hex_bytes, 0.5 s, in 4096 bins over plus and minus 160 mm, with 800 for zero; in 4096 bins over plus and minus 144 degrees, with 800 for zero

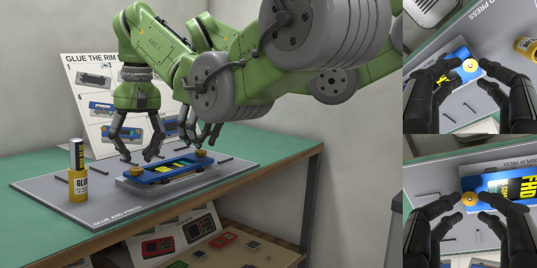R 7 258 976, 0 100 0, -75 0 -67, 24, tips 19 -20 147, 18 20 147, -18 20 147, -18 -20 147. L -122 251 824, 0 100 0, -97 0 -22, 24, tips 18 20 147, 18 -20 147, -18 -20 147, -18 20 147. Base. Camera 1192, 1 24 97, 100 -4 0

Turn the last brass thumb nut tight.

8107F77FE800801543CFF8008008008008008008008008008008008007F87F781380680254ACF8800800800800800800800800800800800800800800800
